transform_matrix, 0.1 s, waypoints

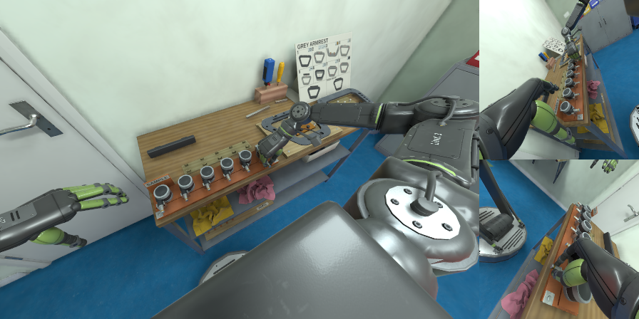R 357 -326 44, 2 0 -100, 5 100 0, 0, tips 15 36 124, 16 57 125, 7 45 63, -10 43 56, -22 42 51. L 335 169 197, 10 -29 -95, -33 89 -31, 96, tips 15 12 123, 21 -106 124, 4 -106 125, -13 -107 122, -28 -104 102. Base. Head -30 52. Camera 86 -38 557, 53 -31 -79, -50 -87 0
right matrix: -0.998 0.051 0.022 0.357 0.051 0.999 0.002 -0.326 -0.021 0.004 -1.000 0.044; gripper: 0.000; thumb: 0.015 0.036 0.124; index: 0.016 0.057 0.125; middle: 0.007 0.045 0.063; ring: -0.010 0.043 0.056; little: -0.022 0.042 0.051
left matrix: -0.939 -0.330 0.096 0.335 -0.344 0.893 -0.291 0.169 0.010 -0.306 -0.952 0.197; gripper: 0.096; thumb: 0.015 0.012 0.123; index: 0.021 -0.106 0.124; middle: 0.004 -0.106 0.125; ring: -0.013 -0.107 0.122; little: -0.028 -0.104 0.102
base: 0.000 0.000 0.000
head: -0.524 0.909

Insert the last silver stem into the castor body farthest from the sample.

right matrix: -0.998 0.056 0.034 0.362 0.056 0.998 0.004 -0.327 -0.033 0.006 -0.999 0.044; thumb: 0.016 0.048 0.120; index: 0.018 0.047 0.121; little: -0.021 0.040 0.052
left matrix: -0.934 -0.344 0.100 0.334 -0.358 0.888 -0.288 0.170 0.010 -0.305 -0.952 0.197
head: -0.513 0.903
